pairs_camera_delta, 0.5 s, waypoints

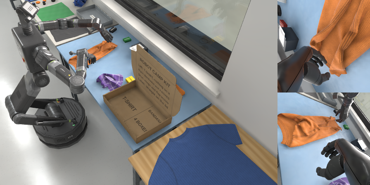R -410 -231 1955, -1 68 73, 20 -72 67, 40, tips 15 19 124, 21 74 125, 4 74 125, -12 75 122, -28 77 109. L -302 -513 2279, 10 5 99, -62 -78 10, 26, tips 15 -26 124, 21 -67 125, 4 -68 125, -13 -68 122, -28 -70 109. Base. Camera 1385, 1 -68 -74

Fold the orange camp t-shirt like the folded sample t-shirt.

R: position x=+0 y=+0 z=+0 rotation rx=-0.1 ry=+0.0 rz=+0.0 thumb thumb_x=+0 thumb_y=+0 thumb_z=+0 index index_x=+0 index_y=+0 index_z=+0 middle middle_x=+0 middle_y=+0 middle_z=+0 ring ring_x=+0 ring_y=+0 ring_z=+0 little little_x=+0 little_y=+0 little_z=+0 | L: position x=-60 y=-15 z=-52 rotation rx=-12.2 ry=-2.8 rz=-13.1 grip=+6 thumb thumb_x=+0 thumb_y=+4 thumb_z=+0 index index_x=+0 index_y=-4 index_z=+0 middle middle_x=+0 middle_y=-4 middle_z=+0 ring ring_x=+0 ring_y=-4 ring_z=+0 little little_x=+0 little_y=-3 little_z=+0 | base forward=+0 left=+0 turn_left=+0.0
